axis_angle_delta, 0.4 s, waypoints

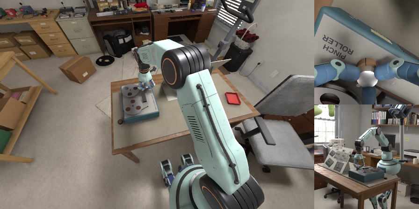R 582 140 104, 1 1 -100, -100 -3 -1, 19, tips 0 -18 132, 17 9 132, -12 10 131. Base. Camera 45 193 664, 55 -14 -82, -24 -97 0

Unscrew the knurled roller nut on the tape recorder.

position: 0.0 -0.2 0.0; rotation: 0.01 -0.02 -1.00 2.9; gripper: 2.4; thumb: 0.0 -0.3 0.0; index: 0.3 0.2 0.0; middle: -0.2 0.2 0.0
base: 0.0 0.0 0.0
